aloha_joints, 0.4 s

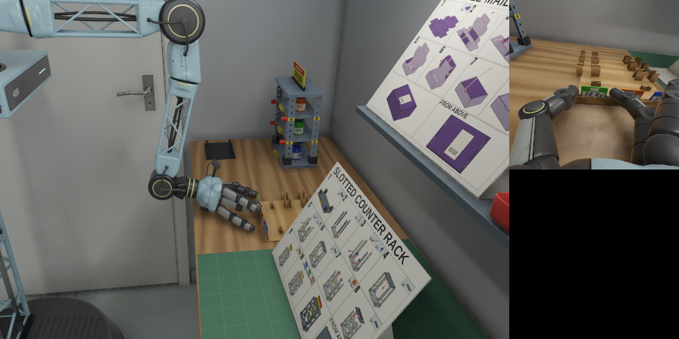R joints -11 85 -4 110 12 -90 93, 751 37 833, 97 -4 -24, -3 -100 7, 55, tips 0 -40 176, 30 123 158, 0 38 178, -30 124 157. Torso joints 715. Base. Camera 568 -1069 1509, 15 88 -45, 99 -15 3
[-0.189, 1.485, -0.064, 1.918, 0.204, -1.570, 1.618, 0.36, 0.000, -0.040, 0.176, 0.030, 0.123, 0.158, 0.000, 0.038, 0.178, -0.030, 0.124, 0.157, 0.715, 0.000, 0.000, 0.000]

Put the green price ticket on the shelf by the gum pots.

[-0.186, 1.482, -0.065, 1.906, 0.201, -1.553, 1.616, 0.36, 0.000, -0.039, 0.176, 0.030, 0.125, 0.157, 0.000, 0.038, 0.178, -0.030, 0.124, 0.157, 0.715, 0.000, 0.000, 0.000]
